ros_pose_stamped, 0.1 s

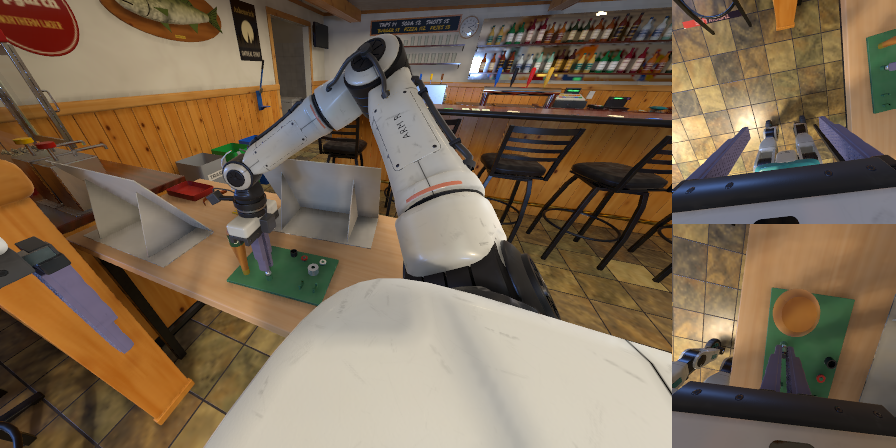R 454 -400 965, 0 0 -100, 12 -99 0, 9. L 372 -32 1156, 0 0 -100, 0 -100 0, 128. Base. Head -66 34. Camera 106 -81 1393, 34 -75 -57, -91 -41 0
right_pose: {position: {x: 0.4545, y: -0.4003, z: 0.9648}, orientation: {x: -0.998, y: -0.058, z: 0.002, w: 0.000}}
right_gripper: {position: 0.0086}
left_pose: {position: {x: 0.3715, y: -0.0319, z: 1.1558}, orientation: {x: 1.000, y: 0.001, z: 0.000, w: 0.000}}
left_gripper: {position: 0.1280}
base: {forward: 0.0000, left: 0.0000, turn_left: 0.000}
head: {pan: -1.150, tilt: 0.601}

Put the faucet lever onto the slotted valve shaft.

right_pose: {position: {x: 0.4546, y: -0.4005, z: 0.9650}, orientation: {x: -0.998, y: -0.058, z: 0.001, w: 0.000}}
right_gripper: {position: 0.0056}
base: {forward: 0.0001, left: -0.0001, turn_left: 0.000}
head: {pan: -1.149, tilt: 0.601}
